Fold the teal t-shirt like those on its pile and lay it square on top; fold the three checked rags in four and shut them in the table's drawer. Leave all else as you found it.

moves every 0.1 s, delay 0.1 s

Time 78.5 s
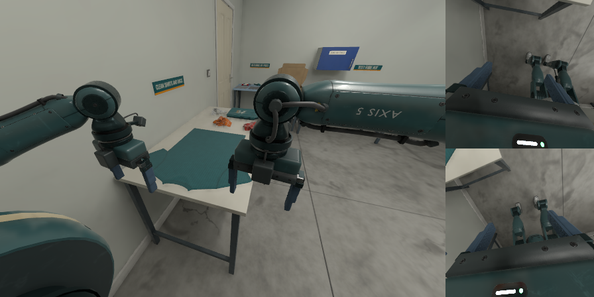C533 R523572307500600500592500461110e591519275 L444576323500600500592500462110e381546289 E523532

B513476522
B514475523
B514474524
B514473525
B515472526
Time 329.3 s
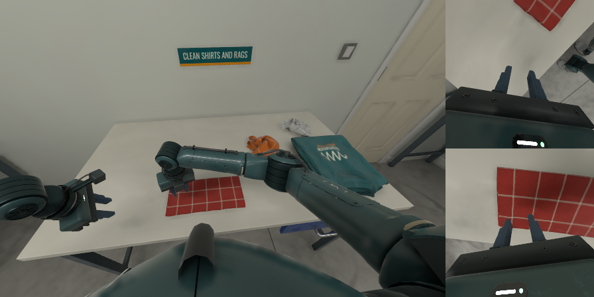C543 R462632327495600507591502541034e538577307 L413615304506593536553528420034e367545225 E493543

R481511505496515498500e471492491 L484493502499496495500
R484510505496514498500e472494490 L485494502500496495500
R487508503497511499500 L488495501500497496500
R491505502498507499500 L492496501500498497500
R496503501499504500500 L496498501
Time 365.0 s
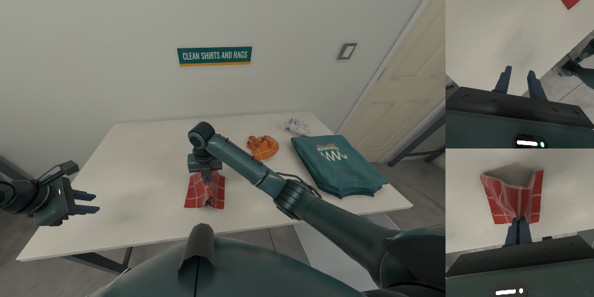C543 R489622334502600500599498512003e549594298 L404611305513592536561521424034e367542218 E493543

R509475500500500494500e512466525
R512476500501500493500e514464524
R513476500501500493500e513464521
R514478499500500493500e512466517
R514480499500500494500e511470513
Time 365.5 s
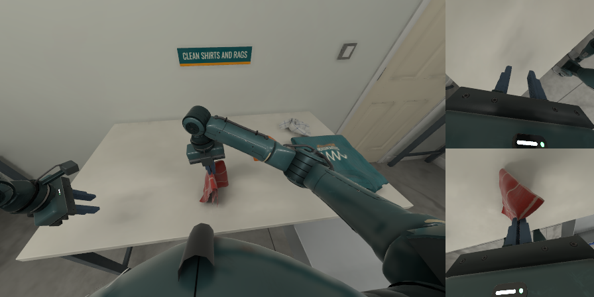C543 R493611334513599502598487512003e555577310 L404611305513592536561521424034e367543218 E493543

R512484500500500495500e508474510
R508488500500500497500e506483506
R504493500e503490503
hold
hold
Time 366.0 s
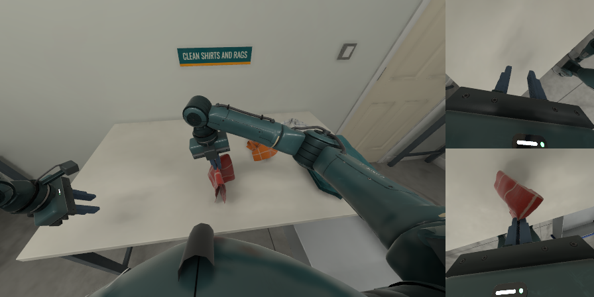C543 R499603333520598502597480512003e559565315 L404611305513592536561521424034e367543218 E493543

hold
R500500500500500499500
R500500500
hold
hold
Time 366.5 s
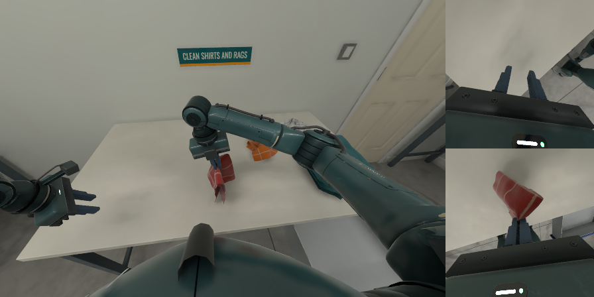C543 R499603333521598502597479512003e558565315 L404611305513592536561521424034e367543218 E493543

hold
hold
hold
hold
R507500500501500501500e511496501
R515500499501500502500e523491502
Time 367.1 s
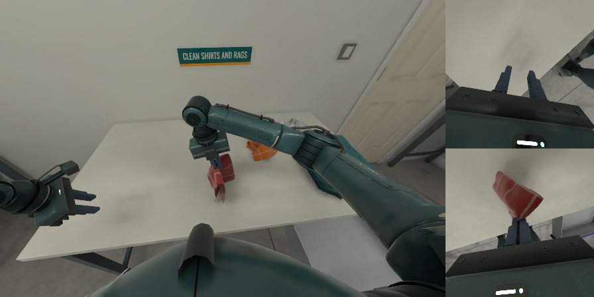C543 R499603333521598502597479512003e558565315 L404611305513592536561521424034e367543218 E493543

R524500498502500504500e533485502
R529499498503500505500e542484499
R534499497503499505500e545489494
R536500497503499505500
R537501497503500505500
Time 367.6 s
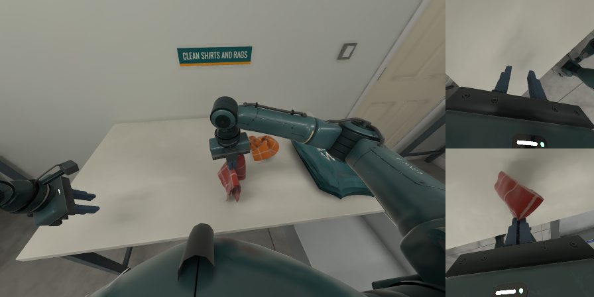C543 R513603332513599507598486512003e576559314 L404611305513592536561521424034e367543218 E493543

R537500496503500505500
R537499496504500505500
R536500496504500505500
R536500496503500506500
R535500496503499505500
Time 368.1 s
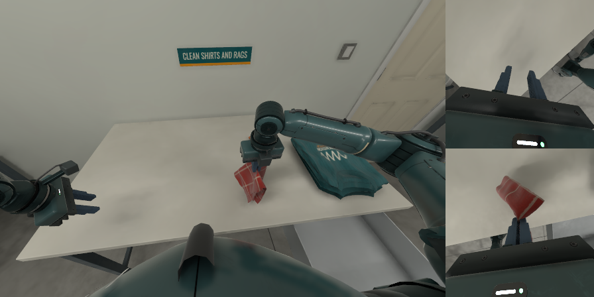C543 R531603330504599514599494512003e600559304 L404611305513592536561521424034e367543218 E493543

R535500494501500504500
R535500492498500502500
R535500489496500501500
R535500486496500501500
R534500483496500501500
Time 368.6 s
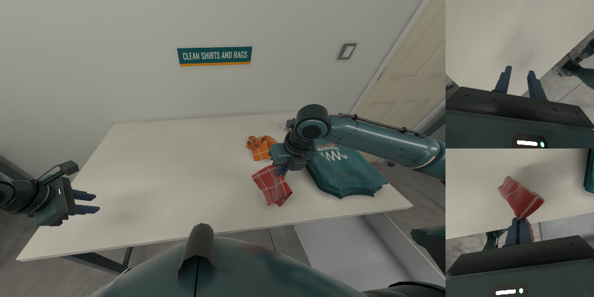C543 R552603325498599513599501512003e619557287 L404611305513592536561521424034e367543218 E493543

R533500481495500501500
R533500479495500501500
R533500478495500501500
R533500477495500500500
R533500477495500500500
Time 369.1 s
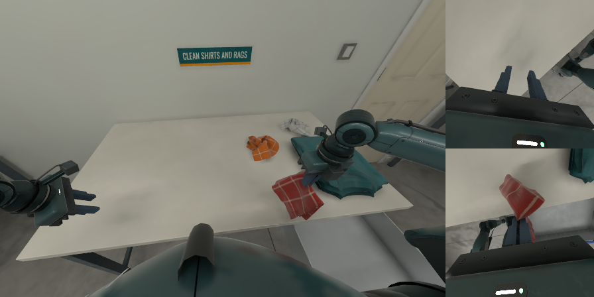C543 R570603314495600504599504512003e630549268 L404611305513592536561521424034e367543218 E493543

R533500478496500501500
R533500478496500501500
R533500478496500500500
R533501479496500499500e503483464
R534501479498500498500e500485463
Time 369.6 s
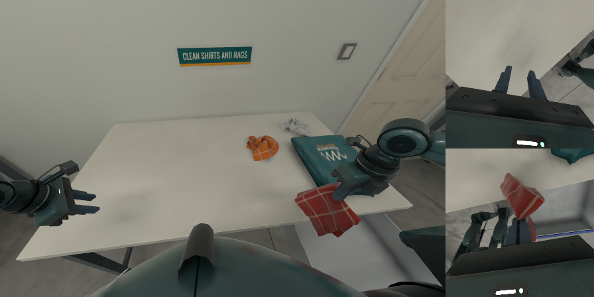C543 R587603302495600497599505512003e635539247 L404611305513592536561521424034e367543218 E493543

R534502480501500497500
R535504478501500496500
R535505478501500496500
R535506478501500496500
R535507479501500496500
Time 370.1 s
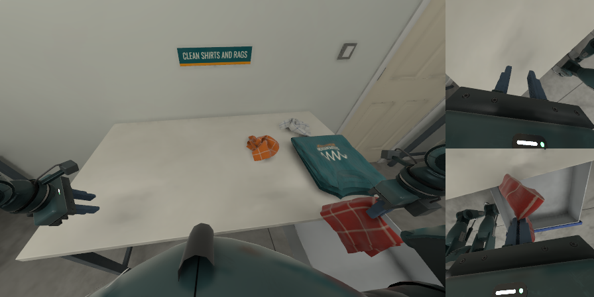C543 R606604291500600498599500512003e633529227 L404610305513592536561521424034e367543218 E493543

R534508481502500496500e490489473
R534509483502500496500e491493476
R533509486501500496500
R533510490501500496500
R532511494501500495500
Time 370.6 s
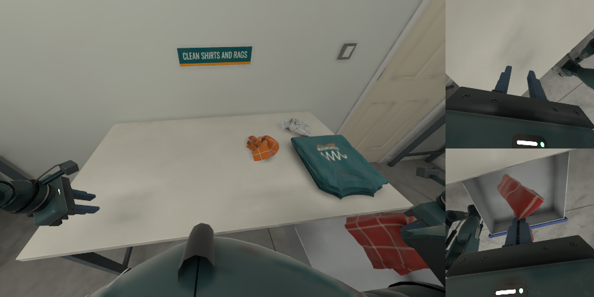C543 R624609281507600500599493512003e629524214 L404610305513592536561521424034e367543218 E493543

R532513496501500494500
R531516498501500493500
R530519499501500492500
R530523500501500492500e505506507
R529526500501500493500e506509509
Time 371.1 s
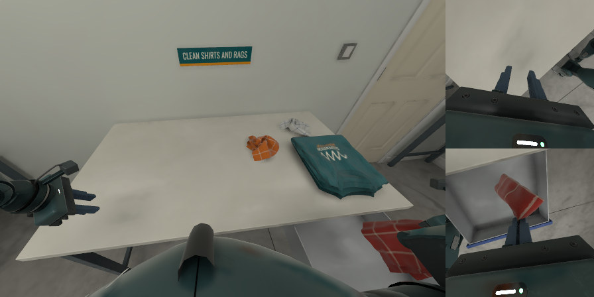C543 R639616280518598502598482512003e629523215 L404610305513592536561521424034e367543218 E493543

R529528501501500493500
R528530502501500492500
R526530503501500492500
R523528504501500493500
R518523504501500495500
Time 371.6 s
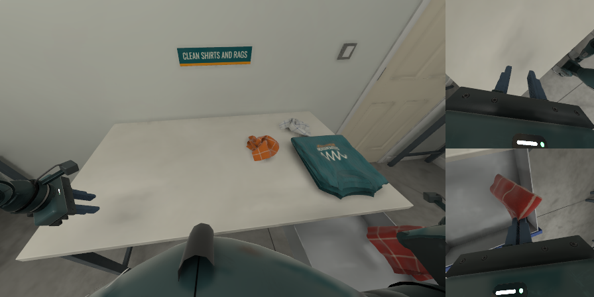C543 R655633280532595503594468512003e633528224 L404610305513592536561521424034e367543218 E493543

R513517504501500496500
R507509502
hold
hold
hold
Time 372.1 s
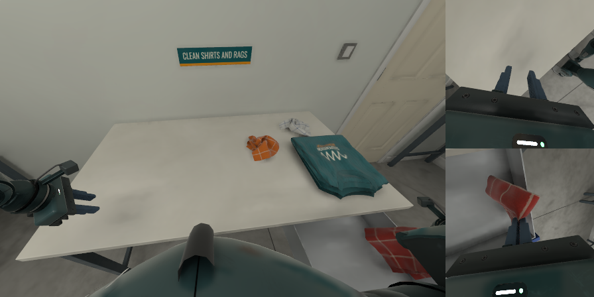C543 R660639281536593504592464512003e634532230 L404610305513592536561521424034e367543218 E493543

hold
hold
hold
hold
hold
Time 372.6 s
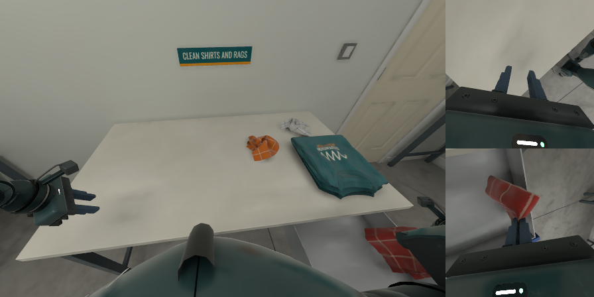C543 R660639281536593504592464512003e634532230 L404610305513592536561521424034e367543218 E493543

hold
hold
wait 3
R498503500500500499500
R496507500
R493511499500500498500
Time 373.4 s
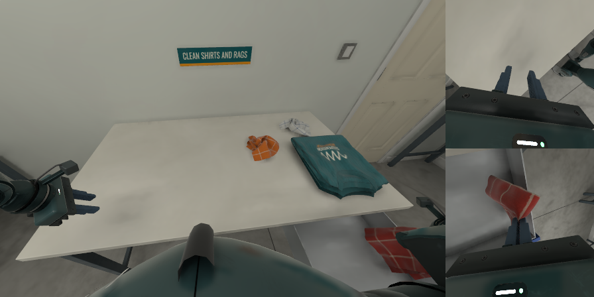C543 R659640281537593504592463512003e634532230 L404610305513592536561521424034e367543218 E493543

R491513499501500497500
R489514498501500496500
R487513498500500496500
R485512498500500497500
R484511498501501497500
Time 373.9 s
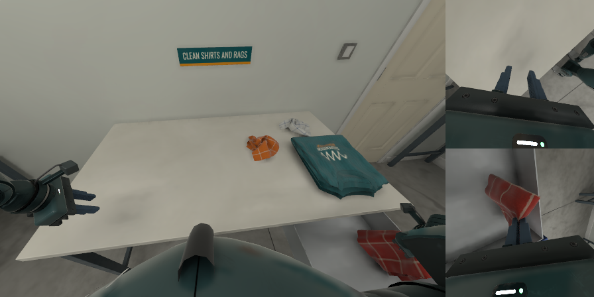C543 R654647281542591505590458512003e635536234 L404610305513592536561521424034e367543218 E493543

R483510497501501496500
R483510498500500496500
R484511498500500497500
R485512498500500497500
R484513498500500497500
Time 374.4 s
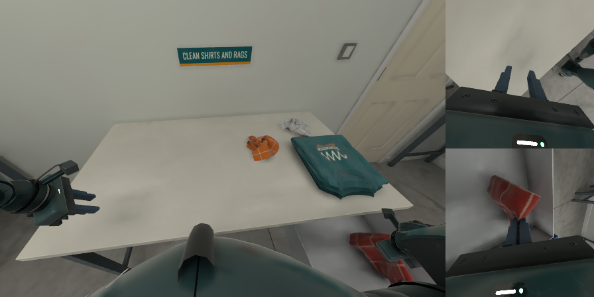C543 R645653280547588506587452510003e636540241 L404610305513592536561521424034e367543218 E493543

R484513498500500497500
R486512498500500497500
R488511498500500497500
R490510498500500498500
R493507499
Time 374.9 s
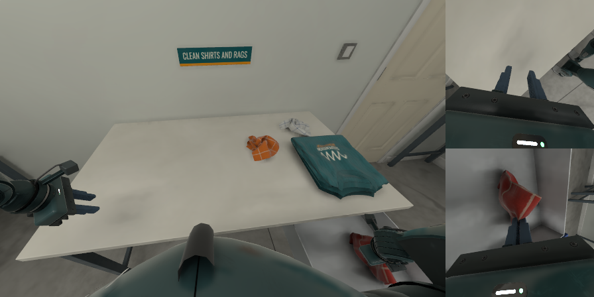C543 R638659279552585506584447510003e635546250 L404610305513592536561521424034e367543218 E493543

R497504499500500499500
R499501500
R500500500
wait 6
R497503499
R494506499500500499500
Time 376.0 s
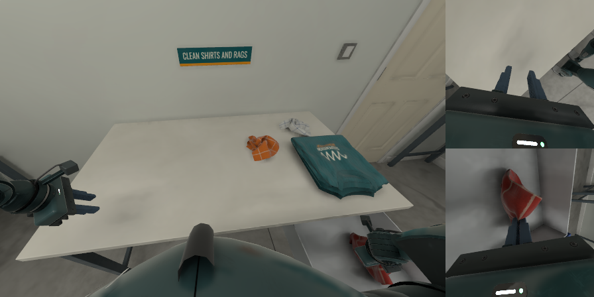C543 R636661279553585506584447510003e635548253 L404610305513592536561521424034e367543218 E493543

R492509499500500498500
R490511499501500498500
R487513498501500498500
R486514498500500498500
R487515499500500498500
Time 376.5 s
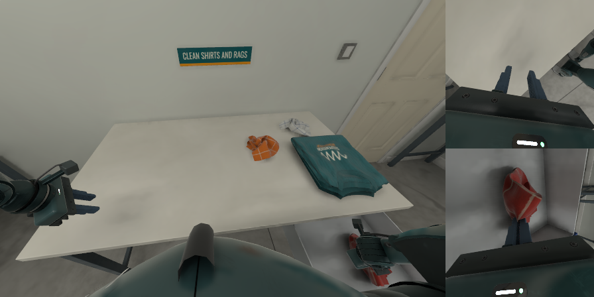C543 R632666278555583507582444510003e633554259 L404610305513592536561521424034e367543218 E493543

R487515499500500498500
R486515498
R486515498500500499500e491519510
R487514498500500499500
R488513498
